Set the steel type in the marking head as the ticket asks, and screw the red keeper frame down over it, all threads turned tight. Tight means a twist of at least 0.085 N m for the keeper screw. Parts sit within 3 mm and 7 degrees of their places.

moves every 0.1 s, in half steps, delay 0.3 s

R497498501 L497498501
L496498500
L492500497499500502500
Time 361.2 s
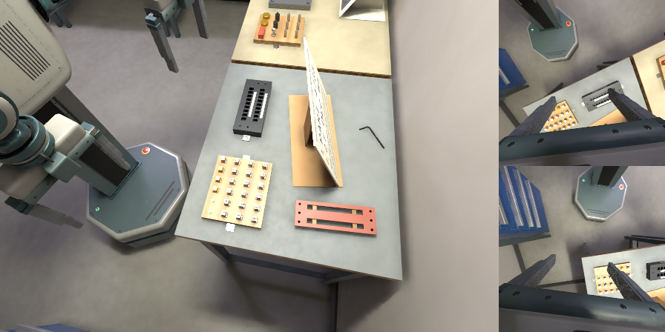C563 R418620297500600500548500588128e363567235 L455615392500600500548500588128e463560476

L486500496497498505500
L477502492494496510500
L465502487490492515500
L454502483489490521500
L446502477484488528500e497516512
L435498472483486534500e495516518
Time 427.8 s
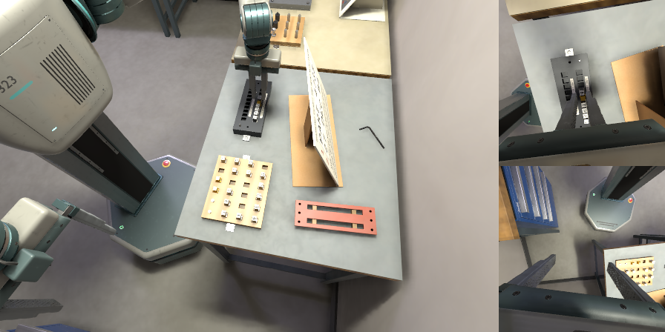C563 R419620263500600500544500590128e367570199 L498670401500600499598500480022e480588485

L458500357
L457502359
L458502357e567514343
L460500358e556510341
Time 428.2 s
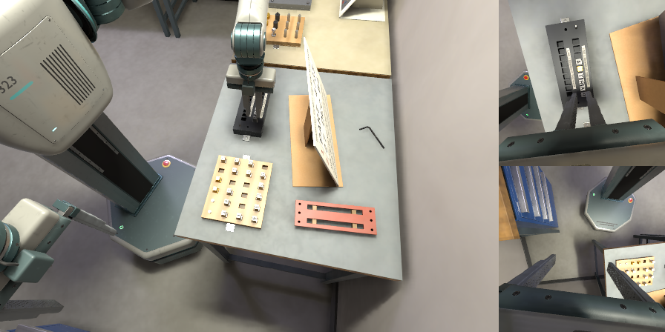C563 R420620263500600500544500590128e367570199 L493669381500600500598500480022e494589468

L461500356e547506338
L460500358
L460500358
L460500358
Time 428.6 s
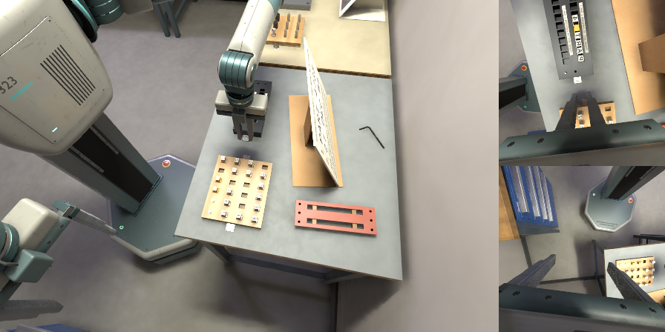C563 R419620263500600500544500590128e367570199 L487670359500600500598500480022e505591444

L460500358
L460500358
L460500358
L463500369e482506361
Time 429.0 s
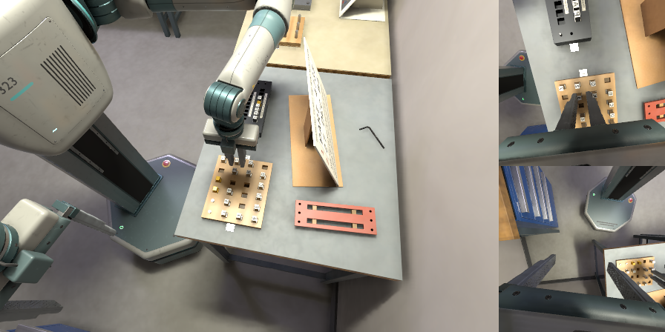C563 R419620263500600500544500590128e367570199 L481670336500600500598500480022e509592418

L466502386e479506380
L475506413e482502410
L483510442e486510441
L491516466
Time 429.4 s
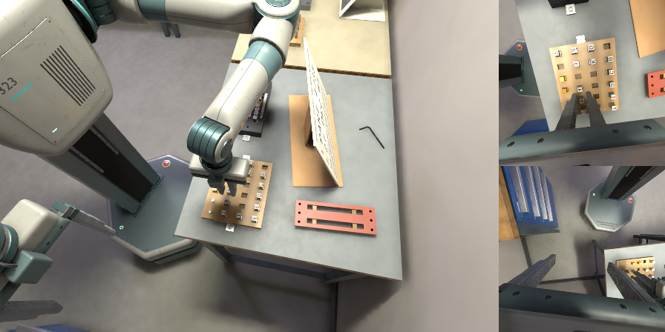C563 R419620262500600500544500590128e367570199 L475670314500600501598500480022e508594394

L494522484
L496520495
L498514499
hold
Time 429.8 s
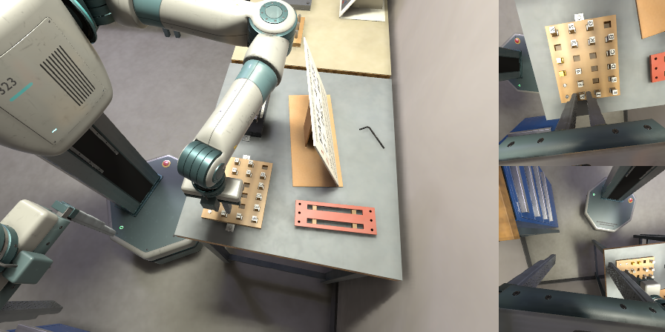C563 R419620262500600500544500590128e368570199 L472672305500600500598500480022e506595382

hold
hold
hold
hold
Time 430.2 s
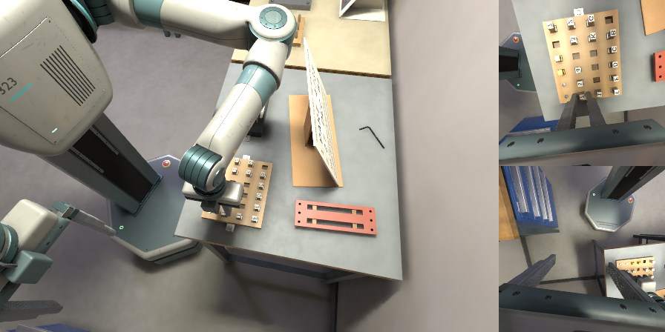C563 R419620263500600500544500590128e367570199 L472675304500600500598500480022e505597382

hold
L501498506
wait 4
L499514502
L499526502
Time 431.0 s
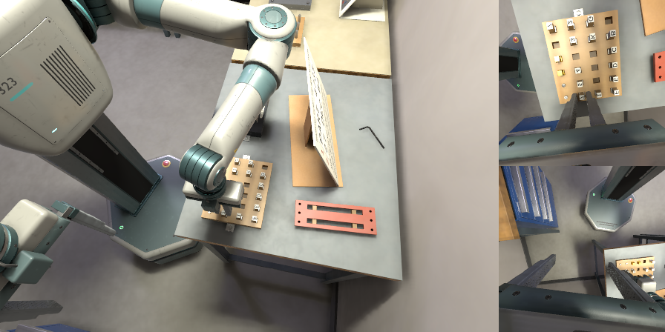C563 R419620263500600500544500590128e367570199 L472675304500600500598500480022e505597382

L498530503
L498524503
hold
hold
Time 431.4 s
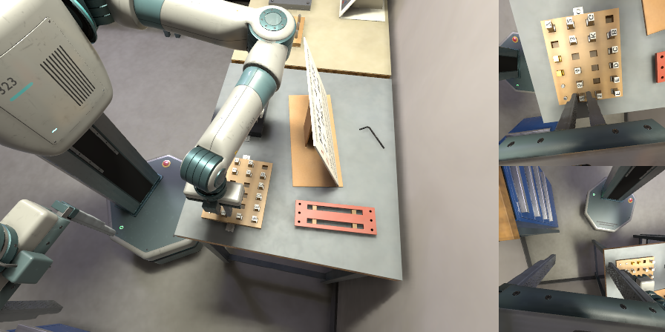C563 R419620263500600500544500590128e367570199 L472677304500600500598500480022e505598382

L499500502
L499498502500500500486
hold
hold
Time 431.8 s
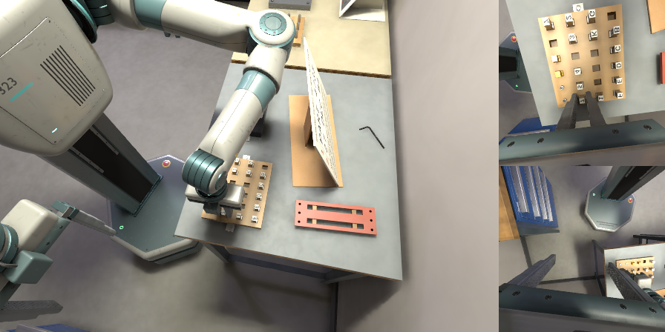C563 R419620263500600500544500590128e367570199 L472680304500600500598500480022e505600382

hold
L499496502
L499482502500500500496
L500466504
L500444507500500500504
L503430514
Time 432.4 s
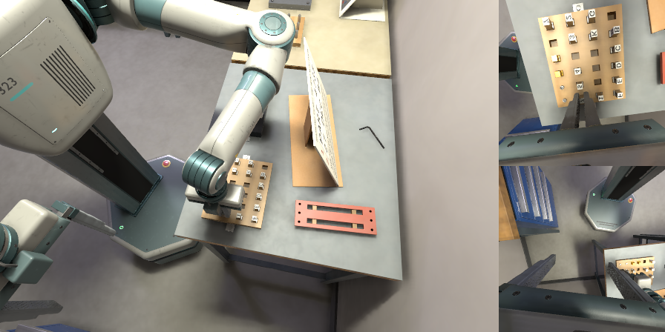C563 R419620263500600500544500590128e367570199 L472680304500600500598500480011e505600382

L508432536
L515442562e518460561
L522464595e521472594
L531478619e518482616
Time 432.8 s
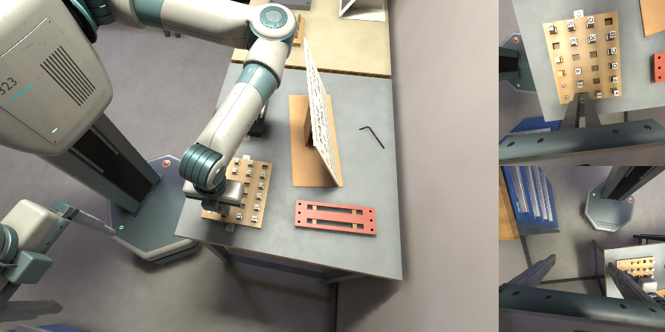C563 R419620262500600500544500590128e367570199 L472673305500600500598500480011e506596383

L533492635e515490636
L534498643
L533500645
L533498645
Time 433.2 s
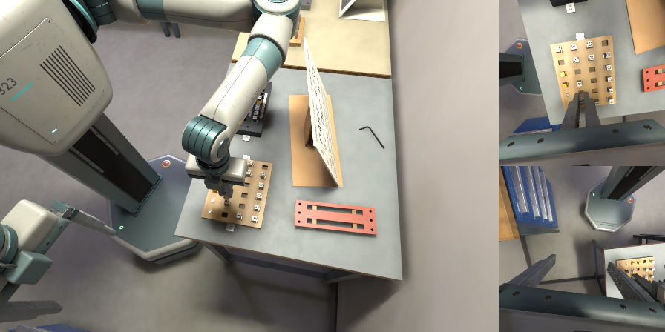C563 R419620262500600500544500590128e367570199 L476666317500600500598500480011e509591395

L533498645
L535498646
L535500646
L535500646e453490655
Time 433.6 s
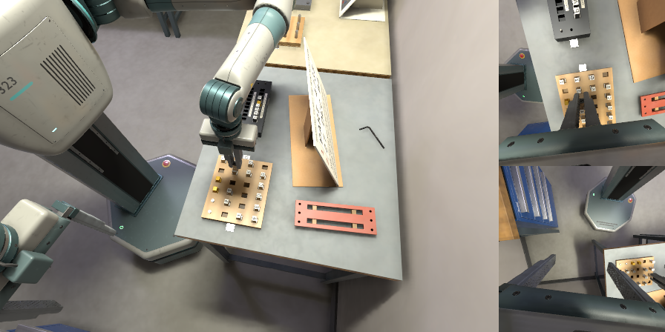C563 R419620263500600500544500590128e367570198 L481666338500600499598500480011e510590419

L533500645e443490656
L534498643e435486650
L534498643
L534498643
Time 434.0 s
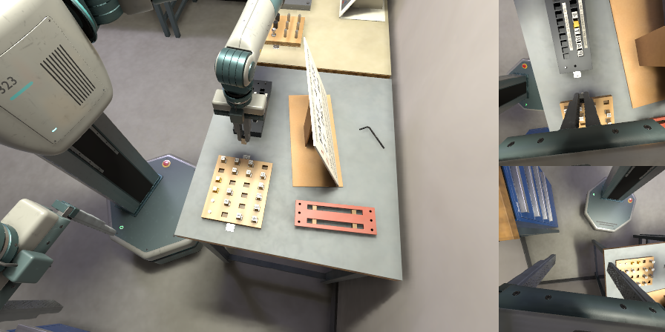C563 R419620263500600500544500590128e367570198 L487666361500600500598500480011e505589444

L534498643
L534498640
L531498626
L525498606
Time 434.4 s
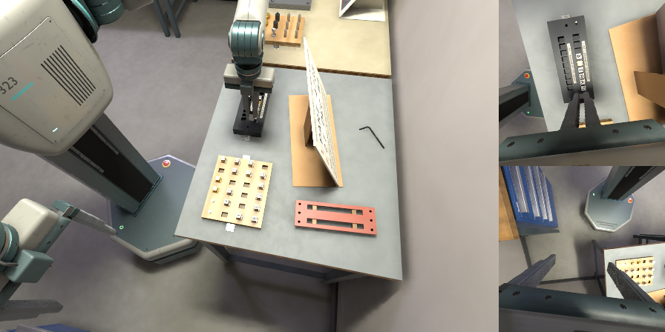C563 R419620263500600500544500590128e367570199 L493666383500600499598500480011e493588468

L518500576
L510506547
L505518525
L501530510
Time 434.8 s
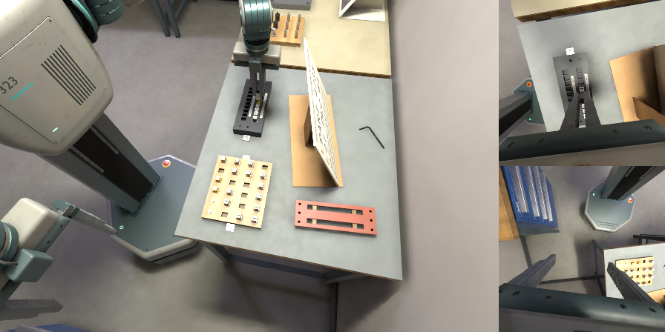C563 R419620263500600500544500590128e367570199 L499666404500600499598500480011e479587486

L498532503
L497528501
hold
hold
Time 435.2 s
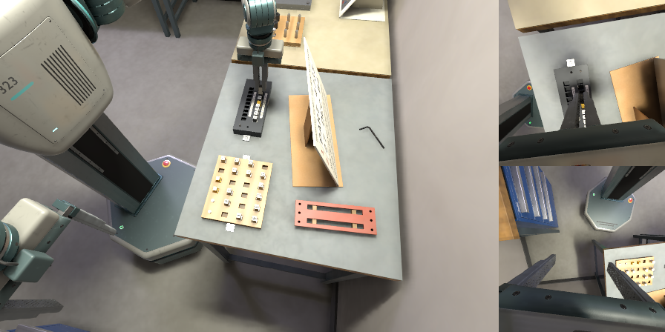C563 R420620263500600500544500590128e367570199 L500668410500600500598500480011e475588490

hold
hold
hold
hold
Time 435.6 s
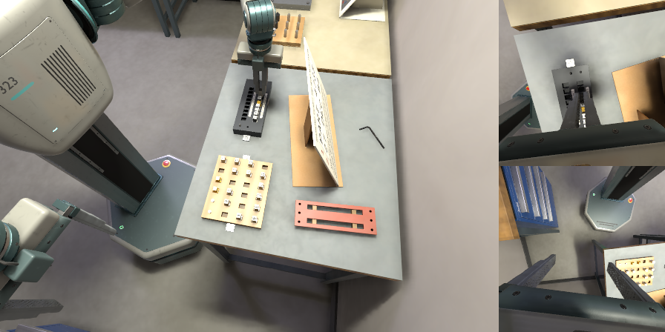C563 R420620263500600500544500590128e367570199 L500672410500600500598500480011e475589490

hold
L497498498
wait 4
L499502502
L499506502
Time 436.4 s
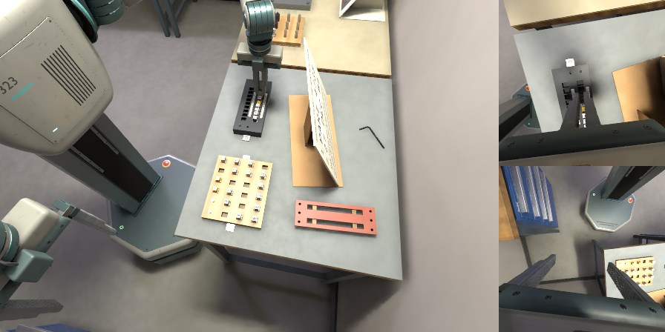C563 R420620263500600500544500590128e367570199 L500672409500600500598500480011e476589489

L499512502
L497516501
L498518499e507502493
L498518499e507500493
L498514499
